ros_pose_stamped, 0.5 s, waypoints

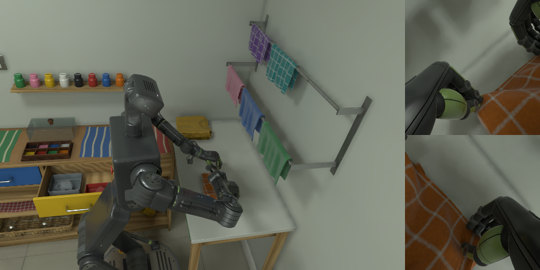R 489 16 190, 2 0 -100, 98 22 2, 23, tips 15 28 124, 21 66 126, 4 66 126, -13 66 122, -28 68 110. L 487 192 220, 43 -17 -88, -82 32 -47, 0, tips 15 -43 124, 23 -47 125, 4 -49 126, -13 -47 122, -27 -49 109. Base. Camera -48 -923 1383, 28 75 -60, 95 -28 10
right_pose: {position: {x: 0.4889, y: 0.0156, z: 0.1901}, orientation: {x: 0.626, y: 0.780, z: 0.006, w: 0.007}}
right_gripper: {position: 0.0228}
right_thumb: {thumb_x: 0.0152, thumb_y: 0.0281, thumb_z: 0.1239}
right_index: {index_x: 0.0211, index_y: 0.0661, index_z: 0.1259}
right_middle: {middle_x: 0.0040, middle_y: 0.0656, middle_z: 0.1256}
right_ring: {ring_x: -0.0126, ring_y: 0.0665, ring_z: 0.1219}
right_little: {little_x: -0.0280, little_y: 0.0681, little_z: 0.1095}
left_pose: {position: {x: 0.4873, y: 0.1923, z: 0.2197}, orientation: {x: -0.547, y: 0.802, z: -0.199, w: 0.135}}
left_gripper: {position: 0.0000}
left_thumb: {thumb_x: 0.0151, thumb_y: -0.0429, thumb_z: 0.1244}
left_index: {index_x: 0.0234, index_y: -0.0470, index_z: 0.1246}
left_middle: {middle_x: 0.0041, middle_y: -0.0487, middle_z: 0.1260}
left_ring: {ring_x: -0.0126, ring_y: -0.0471, ring_z: 0.1219}
left_little: {little_x: -0.0273, little_y: -0.0488, little_z: 0.1094}
base: {forward: 0.0000, left: 0.0000, turn_left: 0.000}

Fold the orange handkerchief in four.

right_pose: {position: {x: 0.4888, y: 0.0151, z: 0.1876}, orientation: {x: 0.623, y: 0.782, z: 0.009, w: 0.010}}
right_gripper: {position: 0.0226}
right_thumb: {thumb_x: 0.0153, thumb_y: 0.0269, thumb_z: 0.1240}
right_index: {index_x: 0.0212, index_y: 0.0660, index_z: 0.1259}
right_middle: {middle_x: 0.0037, middle_y: 0.0651, middle_z: 0.1258}
right_ring: {ring_x: -0.0126, ring_y: 0.0673, ring_z: 0.1220}
right_little: {little_x: -0.0279, little_y: 0.0679, little_z: 0.1095}
left_pose: {position: {x: 0.4867, y: 0.1917, z: 0.2197}, orientation: {x: -0.547, y: 0.802, z: -0.199, w: 0.136}}
left_thumb: {thumb_x: 0.0174, thumb_y: -0.0645, thumb_z: 0.1150}
left_index: {index_x: 0.0200, index_y: -0.0366, index_z: 0.1201}
left_middle: {middle_x: 0.0048, middle_y: -0.0412, middle_z: 0.1223}
left_ring: {ring_x: -0.0126, ring_y: -0.0476, ring_z: 0.1218}
left_little: {little_x: -0.0274, little_y: -0.0487, little_z: 0.1094}
